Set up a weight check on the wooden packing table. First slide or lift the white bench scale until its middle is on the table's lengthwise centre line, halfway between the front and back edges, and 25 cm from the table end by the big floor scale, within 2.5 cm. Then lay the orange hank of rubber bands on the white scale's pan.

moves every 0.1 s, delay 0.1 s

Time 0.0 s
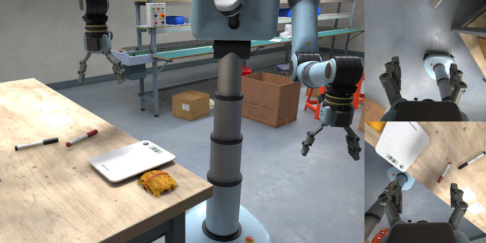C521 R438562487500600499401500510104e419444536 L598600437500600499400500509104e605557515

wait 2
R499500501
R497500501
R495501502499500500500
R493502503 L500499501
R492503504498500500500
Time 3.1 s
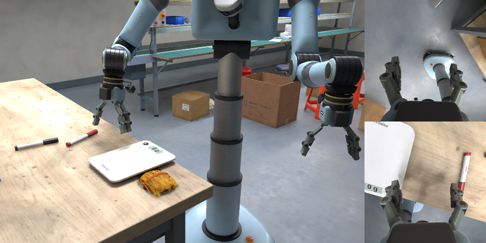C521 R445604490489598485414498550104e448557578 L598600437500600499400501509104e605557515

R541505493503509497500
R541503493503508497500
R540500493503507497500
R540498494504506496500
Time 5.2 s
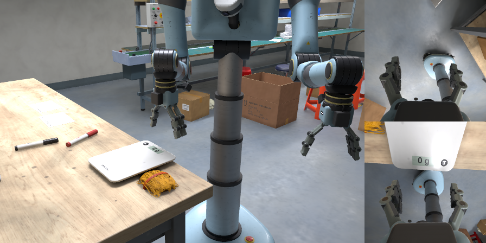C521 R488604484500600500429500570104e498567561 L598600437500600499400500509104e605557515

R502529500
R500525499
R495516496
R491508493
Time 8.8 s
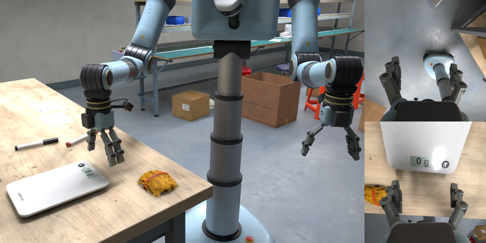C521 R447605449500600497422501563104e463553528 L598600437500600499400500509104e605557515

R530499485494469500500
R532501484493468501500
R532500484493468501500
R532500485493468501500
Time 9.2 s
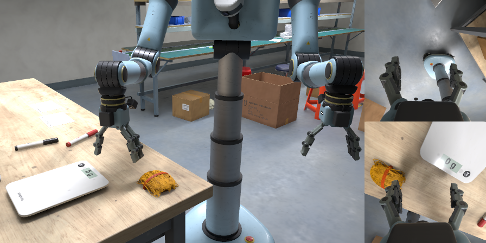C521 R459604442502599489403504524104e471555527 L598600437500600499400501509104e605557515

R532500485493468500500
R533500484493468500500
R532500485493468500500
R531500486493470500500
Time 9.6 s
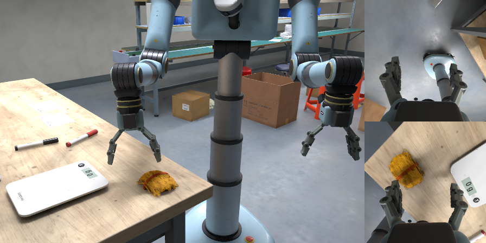C521 R472604436508598481402504479104e478555525 L598600437500600499400501509104e605557515

R528500487493472500500
R521500490495479500500
R513500493496486500500
R506500497
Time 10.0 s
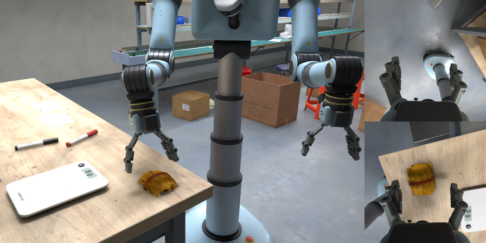C521 R482605431515596478415501447104e482555523 L598600437500600499400500509104e605557515

R503499500499498500500
hold
R500500501
hold
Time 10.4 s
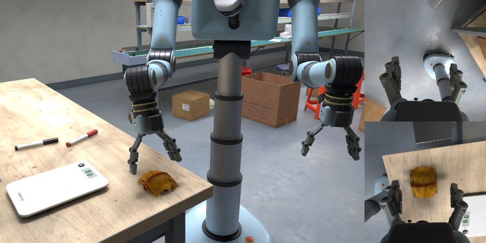C521 R483605431515596477417500444104e483555523 L598600437500600499400500509104e605557515

R499502501
R500506503500499500500
R500512505500498500500
R500518506500497500500
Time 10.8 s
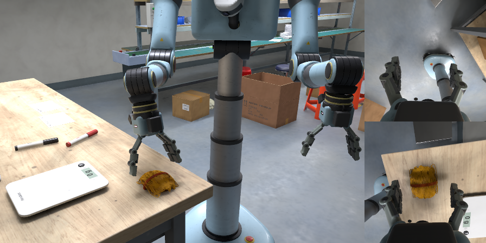C521 R483607432516596477418500443104e483555524 L598600437500600499400500509104e605557515

R500519505
R500516503500499500500
R500509502
R501504501
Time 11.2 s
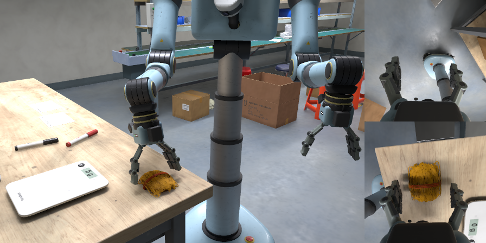C521 R483614433516596478419500441104e482556525 L598600437500600499400500509104e605557515

hold
hold
hold
R500499500500500500460
R500499500500500500460
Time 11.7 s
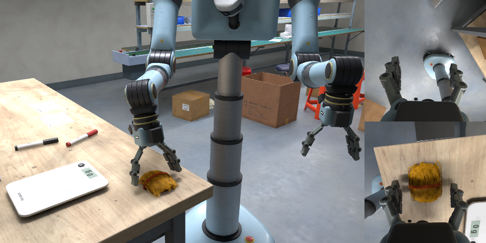C521 R483614433516596478419500441102e483556525 L598600437500600499400500509104e605557515

R500500500500500500460
R500500501500500500462
hold
hold
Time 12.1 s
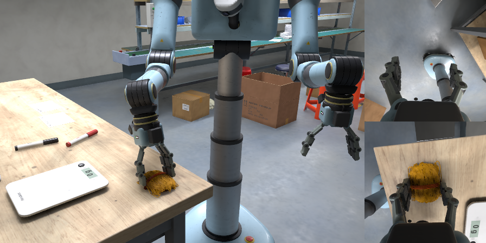C521 R483614433516596478419500441063e483556525 L598600437500600499400500509104e605557515

hold
hold
R500497500500500500492
R500491500
R498482500
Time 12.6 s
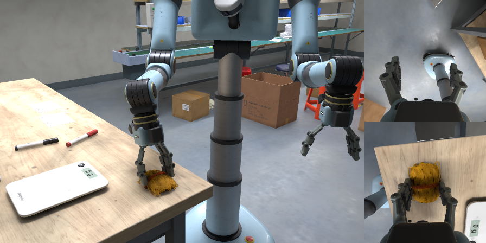C521 R483613433516596478419500441062e483556525 L598600437500600499400500509104e605557515

R495473500
R493472499
R493477499
R494487499
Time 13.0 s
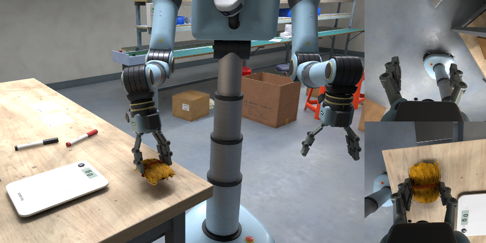C521 R480602433516596478419500441062e481555525 L598600437500600499400500509104e605557515

R497494499
hold
hold
hold
R493499500500502500500
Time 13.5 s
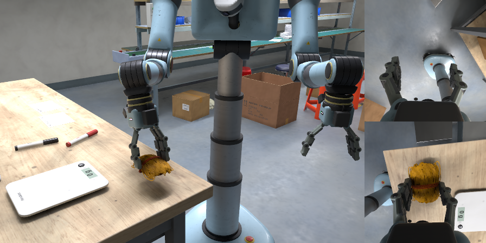C521 R480601432516596478419500441062e480555524 L598600437500600499400500509104e605557515

R483498498500506500500
R466496495500512500500
R453495493500517500500
R444494492500521500500
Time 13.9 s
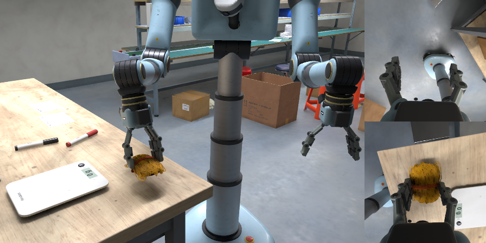C521 R471600431514596476413500451062e473553523 L598600437500600499400500509104e605557515

R442494492499522500500
R440496492499522500500
R440499492500522501500
R440502491500522501500
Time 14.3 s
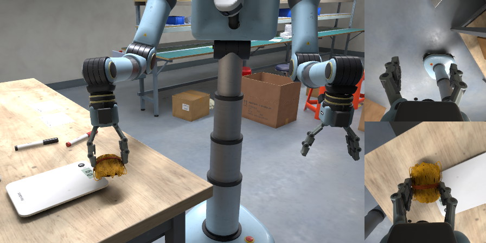C521 R447599428506596473402501479062e460547520 L598600437500600499400500509104e605557515

R440503491500522501500
R441504492499522501500
R445506493499521501500
R460514495500515501500
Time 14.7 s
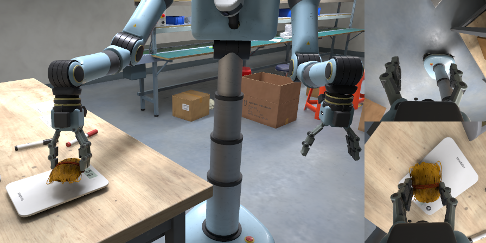C521 R421601424497596473401500513062e452537513 L598600437500600499400500509104e605557515

R476519496500509500500
R491520498500504501500
R498515499
R502508500
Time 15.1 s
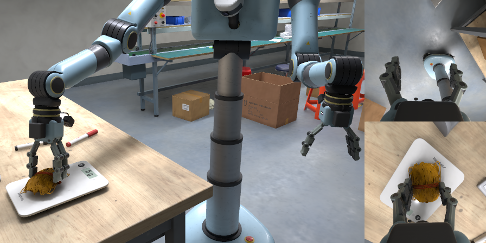C521 R414608423494596473402500522062e452528506 L598600437500600499400500509104e605557515

hold
R501500500
hold
hold
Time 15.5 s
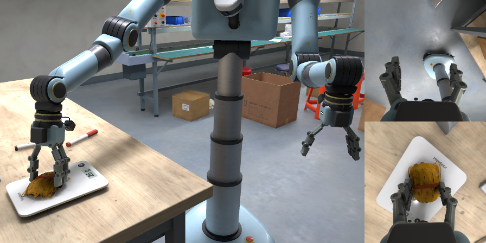C521 R414609423494596473402500521062e452527506 L598600437500600499400500509104e605557515

hold
R500500501500500500540
R500500501500500500540
R500500501500500500538
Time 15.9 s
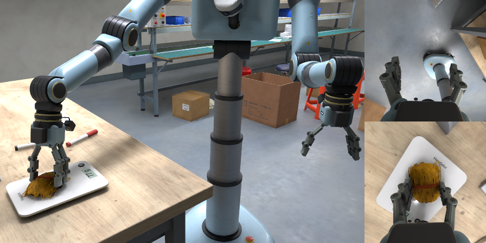C521 R415609423494596473402500521070e452528506 L598600437500600499400500509104e605557515

R500499500
hold
hold
hold
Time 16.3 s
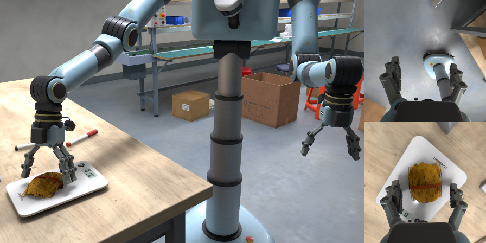C521 R414609423494596473402500521104e452527506 L598600437500600499400500509104e605557515

hold
R501496501
R501489502
R503479506
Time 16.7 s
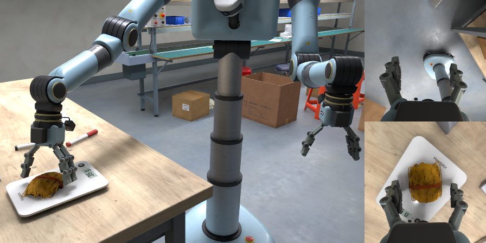C521 R415608423494596473402500521104e452530508 L598600437500600499400500509104e605557515

R506468512
R510461519
R513458527
R515463529
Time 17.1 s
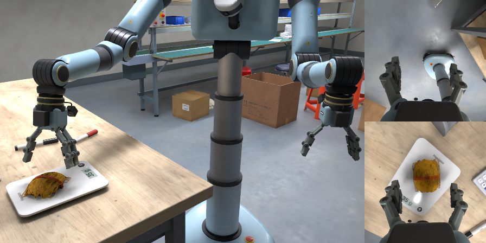C521 R417595428493596473402499521104e449541521 L598600437500600500400500509104e605557515

R511473523
R507484514
hold
hold
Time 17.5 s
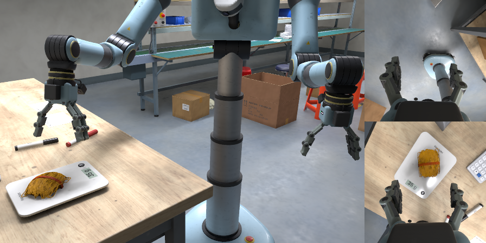C521 R421585437493596473402499521104e446544528 L598600437500600499400500509104e605557515

hold
hold
hold
hold
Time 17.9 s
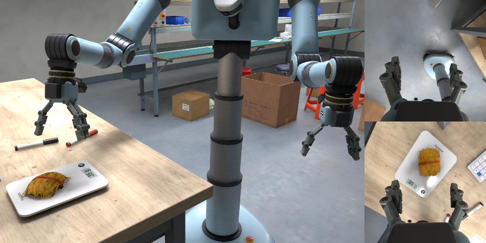C521 R421586436494596473402500521104e446544528 L598600437500600499400500509104e605557515

hold
hold
R500499501
hold
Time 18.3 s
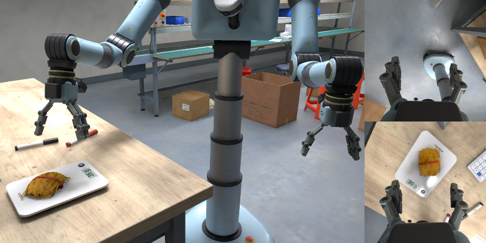C521 R421586436494596473402500521104e446544528 L598600437500600499400500509104e605557515

hold
hold
hold
hold
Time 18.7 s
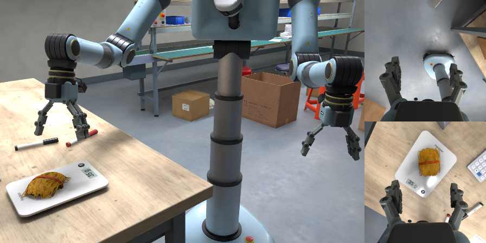C521 R421585437494596473402500521104e446544528 L598600437500600499400500509104e605557515

done
